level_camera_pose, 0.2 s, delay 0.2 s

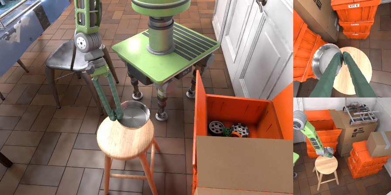R -167 688 557, 25 85 -46, -97 19 -17, 4. Camera 1318, -4 72 69, 100 5 0
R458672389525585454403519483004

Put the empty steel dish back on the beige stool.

R447693395525583449403524493000
